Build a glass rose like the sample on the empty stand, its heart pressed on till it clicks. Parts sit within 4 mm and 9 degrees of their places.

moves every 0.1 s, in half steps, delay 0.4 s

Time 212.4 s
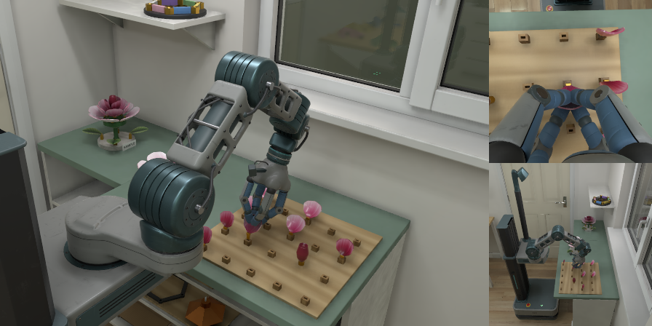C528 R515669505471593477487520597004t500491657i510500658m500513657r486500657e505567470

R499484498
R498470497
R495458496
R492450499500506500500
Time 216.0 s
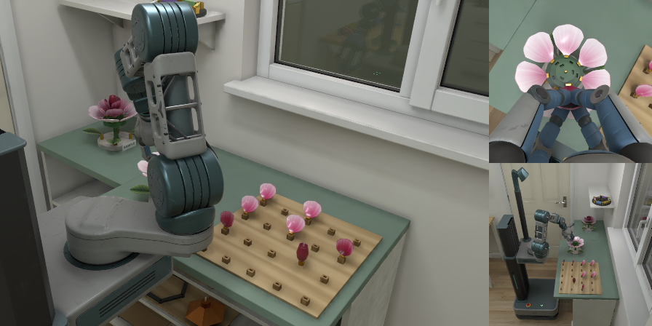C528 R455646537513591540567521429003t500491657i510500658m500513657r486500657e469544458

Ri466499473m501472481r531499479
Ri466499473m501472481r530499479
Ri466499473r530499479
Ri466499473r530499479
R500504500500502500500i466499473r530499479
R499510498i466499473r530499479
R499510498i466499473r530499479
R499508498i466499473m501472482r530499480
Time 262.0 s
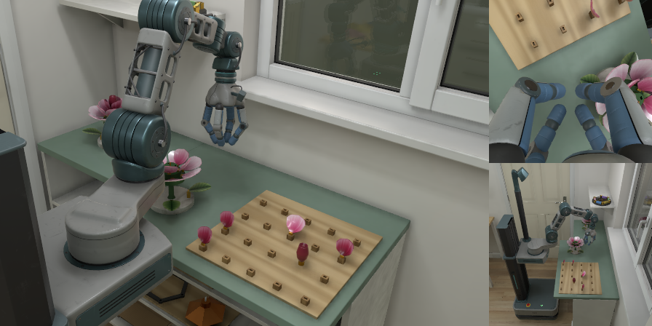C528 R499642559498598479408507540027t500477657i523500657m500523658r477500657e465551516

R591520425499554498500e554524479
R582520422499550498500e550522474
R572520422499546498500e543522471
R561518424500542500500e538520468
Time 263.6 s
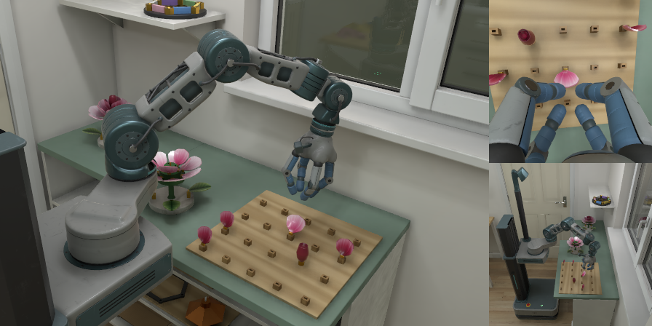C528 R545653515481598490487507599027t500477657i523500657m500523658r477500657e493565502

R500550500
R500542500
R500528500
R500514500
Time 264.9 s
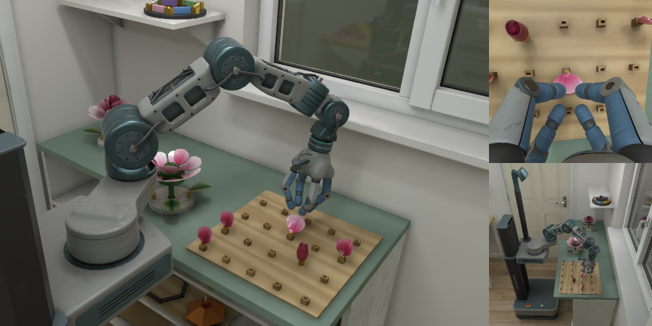C528 R545666515479597487487510599027t500477657i523500657m500523658r477500657e498571505

R493516490
R495510493
hold
hold
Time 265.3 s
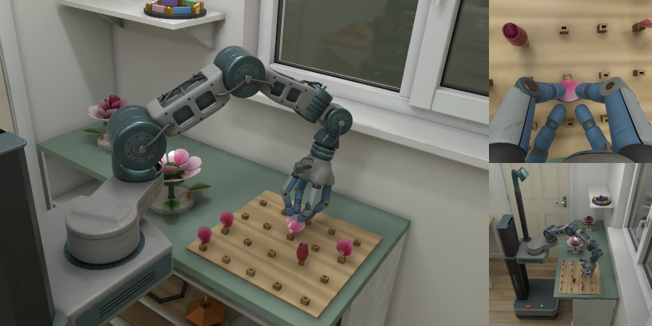C528 R544672514473594481487516598027t500477657i523500657m500523658r477500657e502575507

hold
Rt500505500i495500500m500495500r505500500
hold
Rt500505500i495500500m500495500
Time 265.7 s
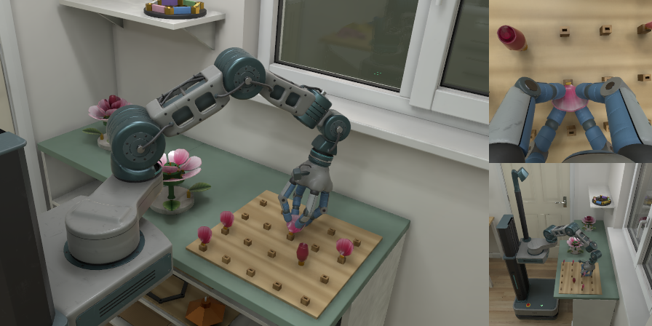C528 R543673512474595481487516598027t500477657i523500657m500523658r477500657e501576506

Rt500505500i495500500m500495500r505500500
Rt500505500i495500500m500495500r505500500
Rt500505500i495500500m500495500r505500500
Rt500506500i495500500m500499500r500500499
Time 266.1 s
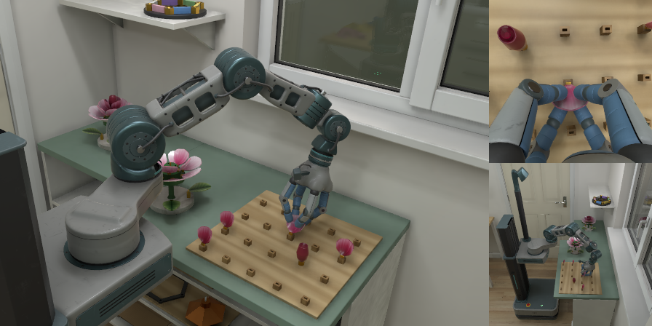C528 R543673512474595481487516598018t500482658i518500658m500519658r482500657e501576506

Rt500506499i494500499r499500499
Rt500507499i494500499
Rt500506499i493500499
Rt500502499i497500499m500497499
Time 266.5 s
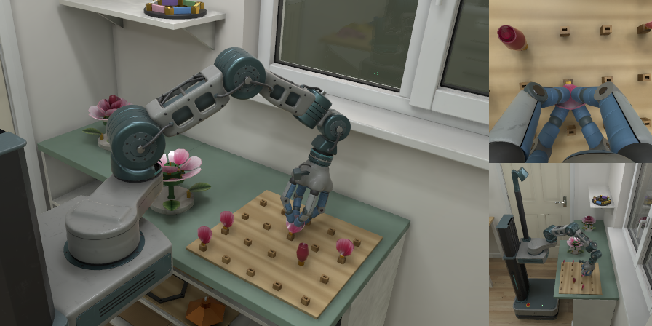C528 R543673513474595481487516598010t500486658i514500658m500515658r484500658e501576506

Rt500509494i486500492m500484492r513500494
Rt500517489i475500483m500473484r525500486
Rt500523485i467500475m500467477r532500479
R500500500498500501500i468500476r530500480
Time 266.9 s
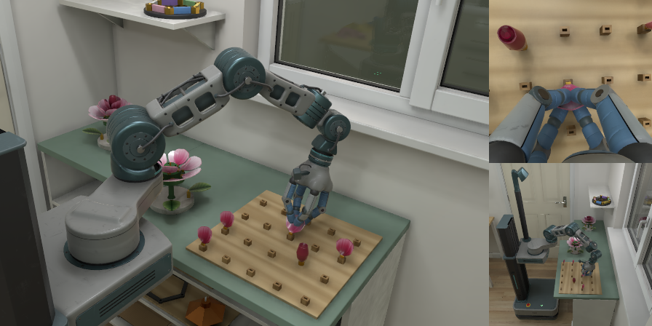C528 R543673513474595481487516598008t500490659i512500659m500517659r482500658e501576506

R501500502493500505500
R502498503492500506500t500521486
R500494503m500469479r528500481
R500486500498500501500
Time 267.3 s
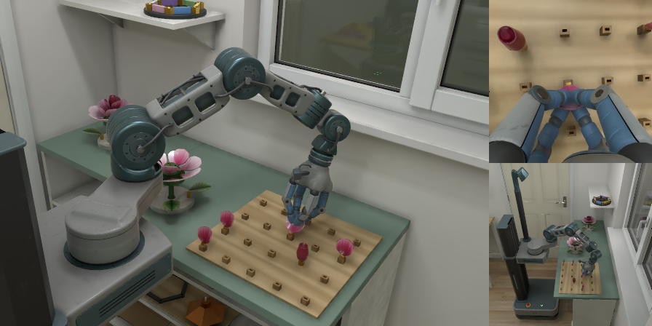C528 R543673512473594480487516598003t500491657i510500658m500513657r486500656e502576507

R500480500
R501482502
R501484502
R500488500
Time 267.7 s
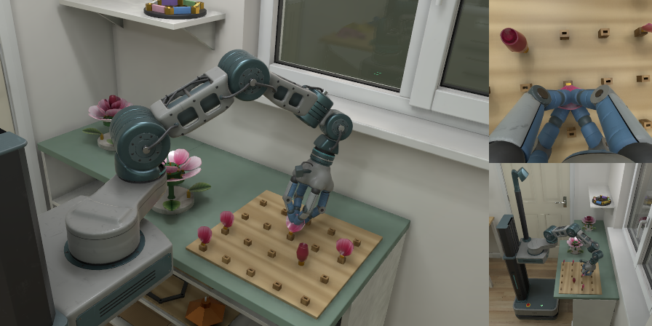C528 R543672513470593477486520597003t500491657i510500658m500513657r486500656e503577508

hold
hold
hold
R499488498
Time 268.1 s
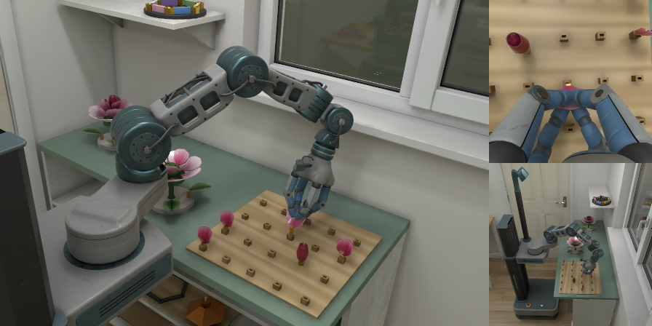C528 R543669513471593477486520597003t500491657i510500658m500513657r486500656e503575508

R498472497
R490446497i468500476m500470480
R483428500498498501500e473462500
R463424510498492501500
R440432523498484501500
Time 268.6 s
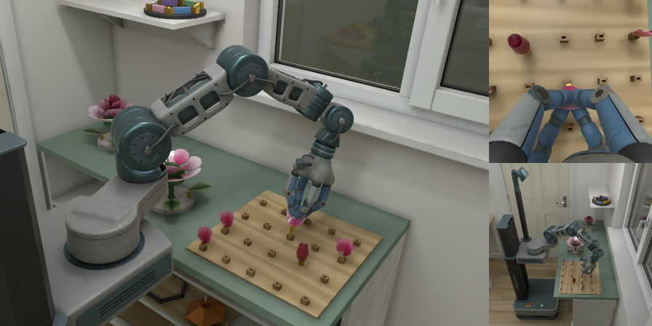C528 R543667513470593477486520597003t500491657i510500658m500513657r486500656e502573508

R416442538498476501500
R397454549498470501500t500522485m500471480
R388460556497462502500
R384460558497456502500
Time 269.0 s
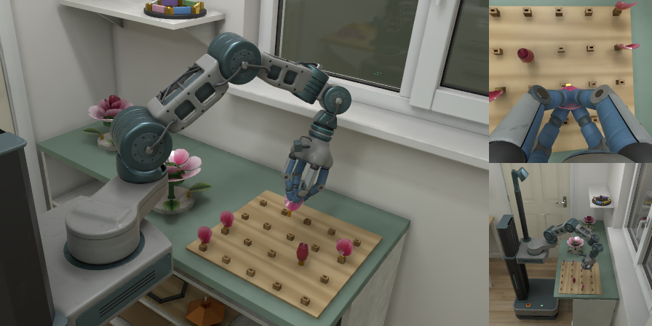C528 R538652514471593476482520596003t500491657i510500658m500513657r486500656e493563508

R385462555497452502500e404472520
R385466555497450502500
R381470558496450501500
R384474558496450501500
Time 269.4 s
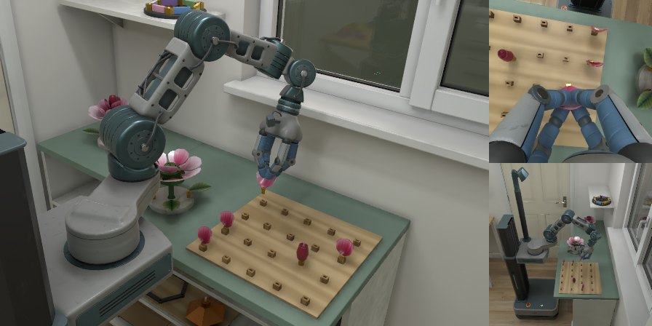C528 R517642524478592469460521589003t500491657i510500658m500513657r486500656e473554512

R384480558497450502500i467500475m500471481r527500482
R383486559498450501500e424498518
R383492559498454501500
R383496559497458500500
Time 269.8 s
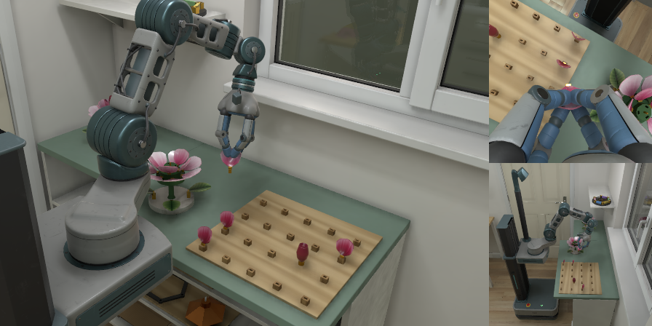C528 R492635536491592461430522568003t500491657i510500658m500513657r486500656e454549515

R393498557497464500500
R404502551498470501500
R426522541500480503500
R453544527500488500500
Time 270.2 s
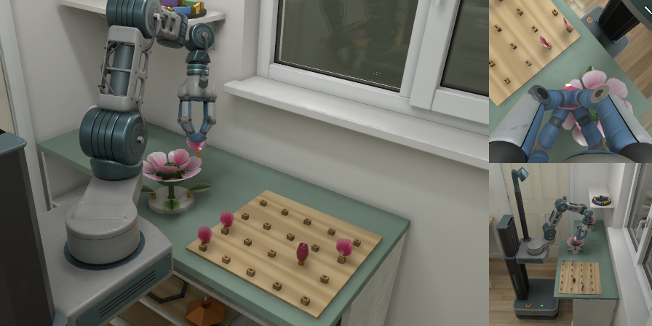C528 R468632549505591459411523539003t500491657i510500658m500513657r486500656e439550519

R477554512500494500500e463512510
R493554505
R501542502
R503528500
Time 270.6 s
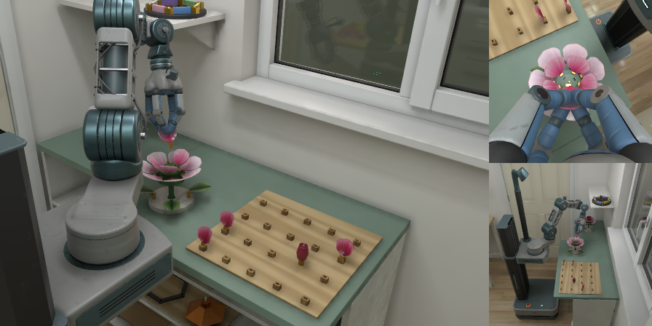C528 R450636559514590459405524521003t500491657i510500658m500513657r486500656e429553524

R502514499
hold
Ri467500474m500472482r526500483
R500498500
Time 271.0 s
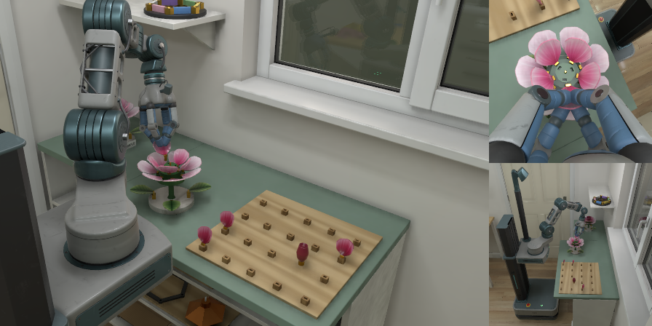C528 R448645560515590459405524519003t500491657i510500658m500513657r486500656e426555526

hold
Rt500521486
hold
R500506500i466500473
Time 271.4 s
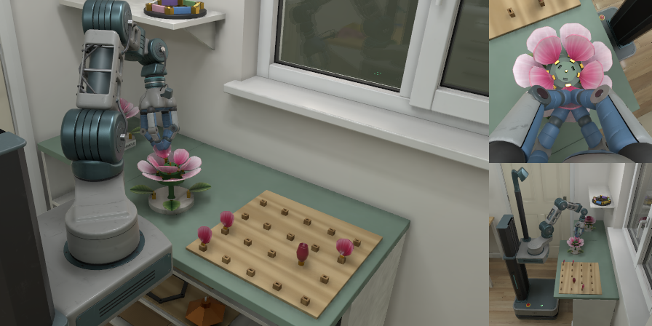C528 R448647560514590460405524519003t500491657i510500657m500513657r486500656e426555526

R501512502497500500500
R503512500
R503508500
R499506498
R499506498
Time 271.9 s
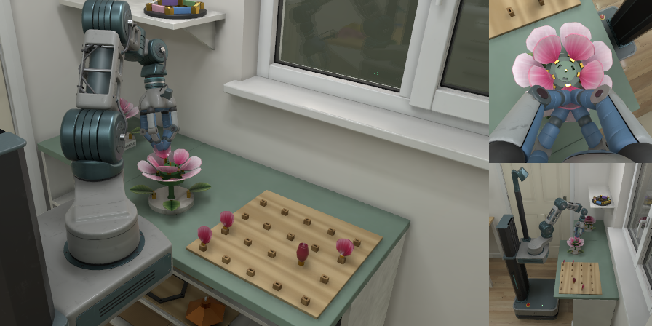C528 R448648560514590459405524519003t500491657i510500657m500513657r486500656e426556527

hold
hold
hold
R500504500497500500500
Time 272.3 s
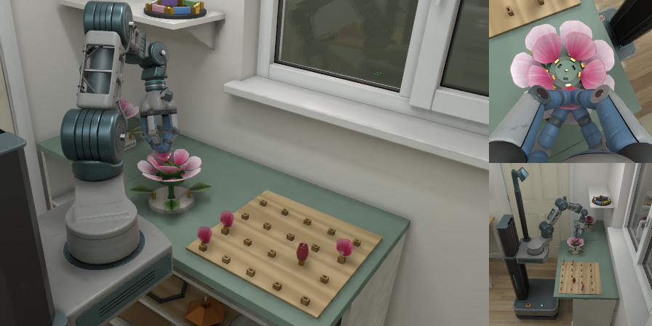C528 R448650560515590458405524519003t500491657i510500657m500513657r486500656e426557528

R500510500
R500510500
R500508500i466500472
R500506500
R500504500
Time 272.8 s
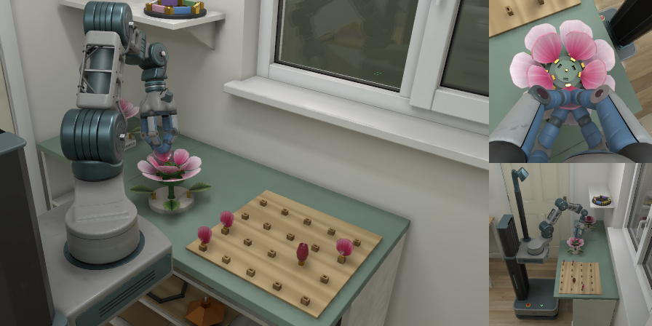C528 R448650560515589457405525519003t500491657i510500657m500513657r486500656e426558529

R500502500
hold
hold
Rt500511494i481500488m500485492r514500493
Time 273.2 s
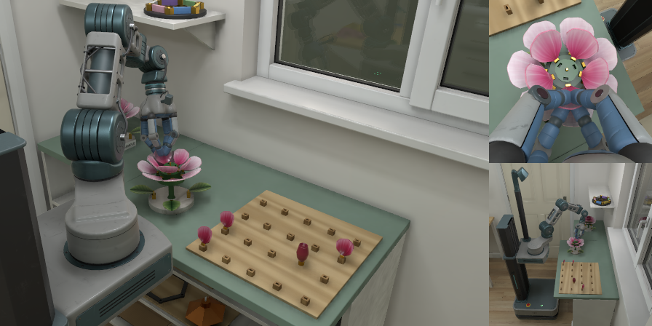C528 R448652560515589457405525519003t500491657i510500657m500513657r486500656e426558529

Rt500500501i500500501m500500501r500500499
Rt500498500i502500500m500502500r498500500
Rt500496499i504500499m500504499r496500499
Rt500486500i510500499m500510499r490500500
Rt500486499i511500499m500511499r488500500
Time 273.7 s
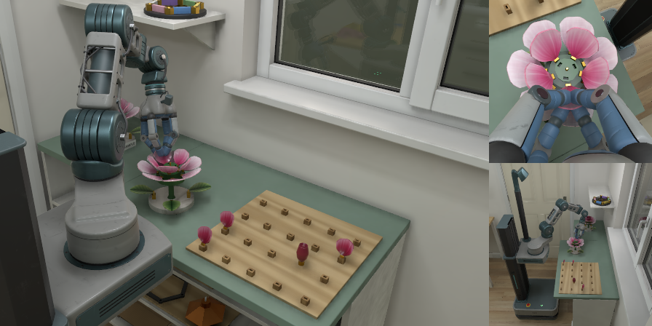C528 R448652560515589457405525519004t500491657i510500657m500514657r486500656e426558529

Rt500490500m500507500r492500501
Rt500498500i504500500m500501500r500500501
R498494501504500502500t500502501i501500501m500498501r504500501
R495486506507500507500t500502500
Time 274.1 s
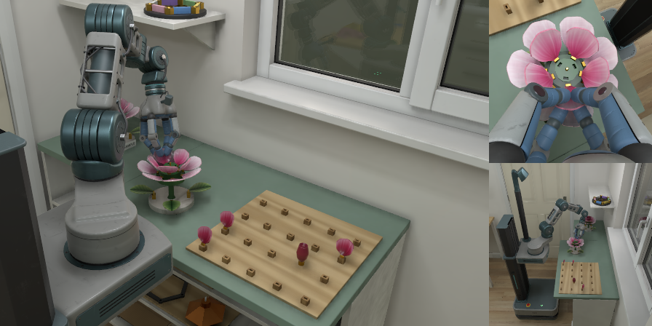C528 R448652560515589457405525519020t500481658i517500657m500521657r478500656e426558529

R489470513513500511500i499500500m500498500
R487454519520500515500
R494450512520502515500
R509460496511508509500
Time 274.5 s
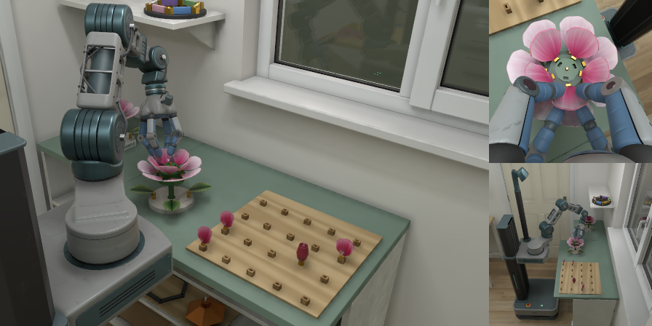C528 R448652560514590459405523519028t500477658i523500658m500524658r476500657e427557527

R535474473503518505500t500502500i497500499m500497499r504500499
R561488451502530503500t500505498i492500497m500492497r508500497e526484464
R583496431502544503500t500501499i498500499m500497499r503500499e535484456
R594498418502556503500t500499501i502500501m500502501r498500501e543484454
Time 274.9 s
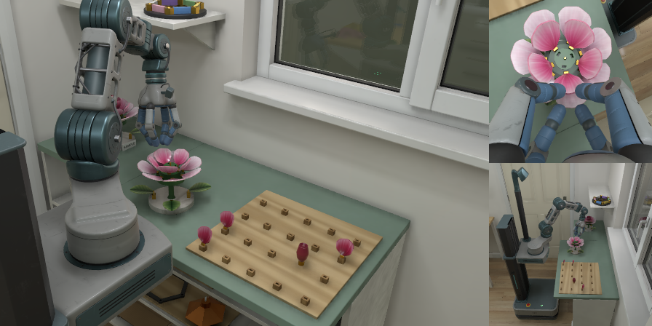C528 R446643563505595470403512522026t500477657i523500657m500523657r477500658e428551519

R600500413503564500500
R602504412502566496500t500499501
R600514413503568493500
R597528416503568490500
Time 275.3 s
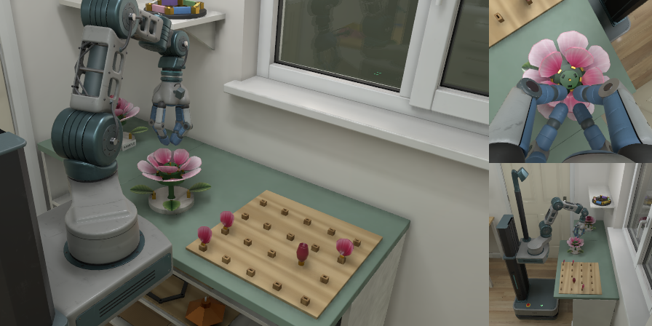C528 R459641552495596473412509547019t500480656i518500656m500518656r482500656e435547509

R591544418502562489500
R584562425499552488500
R569574438499540488500
R551578451497526490500
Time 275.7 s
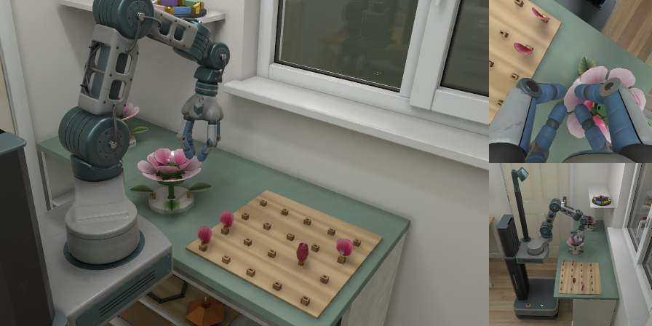C528 R480643533486597480446509583024t500479658i521500657m500521657r479500658e445545501

R531566468497514492500e538524512
R514548485
R502528496
hold
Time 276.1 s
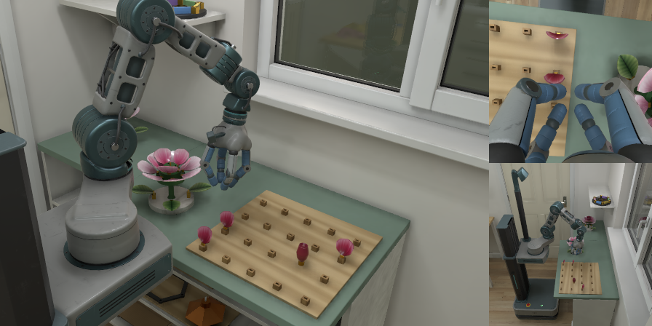C528 R496657518487598486479512597024t500479657i521500657m500522657r479500658e458548501

hold
hold
hold
R499512498
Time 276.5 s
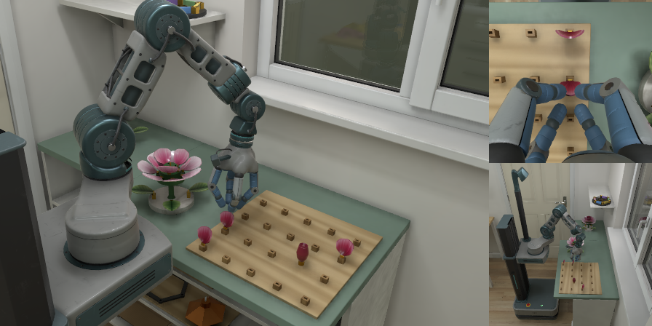C528 R499666515488598485483513598024t500479657i521500657m500522657r479500658e461551502

R497522495499500498500
R495528493
R495528493
R497522495
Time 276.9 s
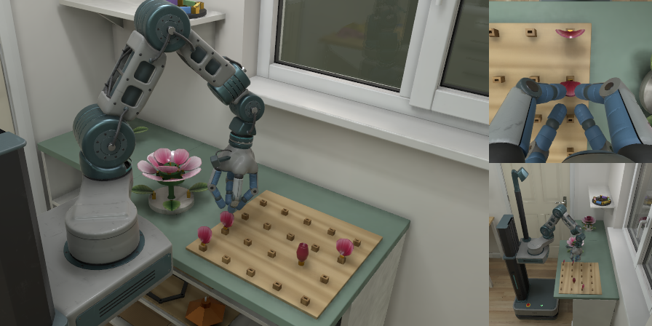C528 R499666515489598485483513598024t500479657i521500657m500522657r479500658e461551502

R498512497
hold
R500502500
hold
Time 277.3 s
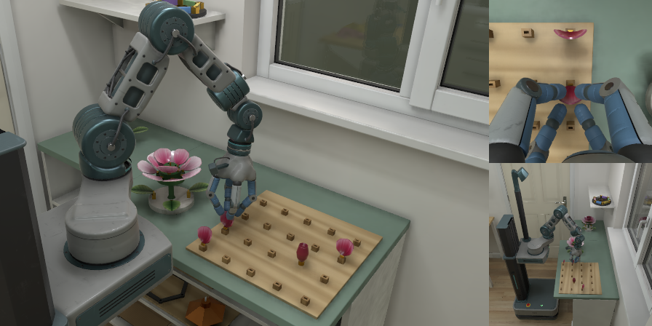C528 R498672514489598484483514598024t500479657i521500657m500522657r479500658e464553504

Rt500505500i495500500m500495500r505500500
hold
Rt500505500i495500500m500495500r505500500
Rt500505500i495500500m500495500r505500500
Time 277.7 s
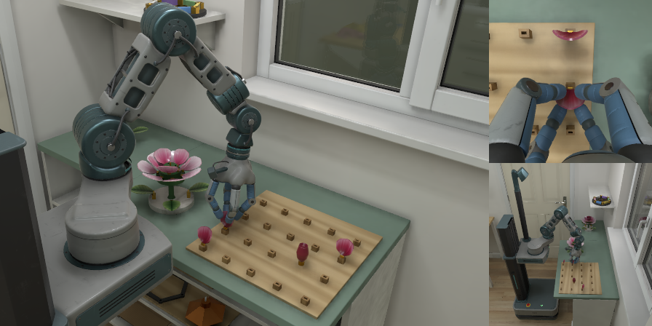C528 R498673513489598484483514598024t500479657i521500657m500522657r479500658e464553504

Rt500505500i495500500m500495500r506500500
Rt500506500i495500500m500499500r501500500
Rt500506500i494500500m500500499r500500499
Rt500507499i494500499
